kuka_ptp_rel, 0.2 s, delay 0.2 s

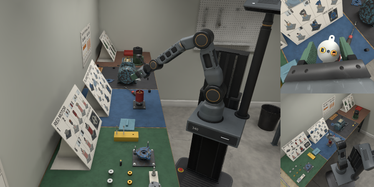R joints 89 15 118 13 -8 159, 66 -539 249, -1 -82 -58, -99 -8 14, 60. Torso joints 506. Base. Camera 1317 209 840, -78 -44 -45, -51 86 4

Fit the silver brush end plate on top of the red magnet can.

PTP_REL {A1 -2.28, A2 0.78, A3 1.46, A4 15.91, A5 -3.95, A6 -7.32}
GRIP(50.2)
